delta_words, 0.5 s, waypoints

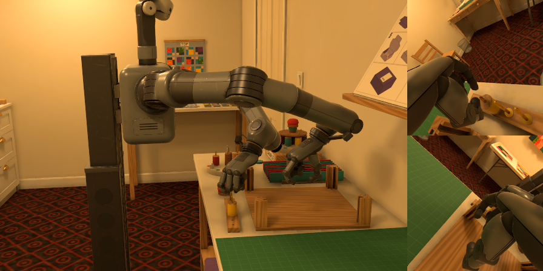R 282 421 1201, 0 100 0, -98 -1 -19, 29, tips 17 15 108, 27 78 109, 6 44 75, -13 40 66. L 80 469 1248, -7 99 -7, 68 10 72, 5, tips 17 -31 108, 25 -61 109, 6 -44 75, -13 -40 67. Base. Camera 560, 0 22 98, 100 2 0

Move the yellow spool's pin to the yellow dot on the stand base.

R right 0 open 1t500500500i500500500m500500500r500500500 L left 1 down 28 near 3 tipaway 0 open 1t500501500i500499500m500500500r500500500 B500500500
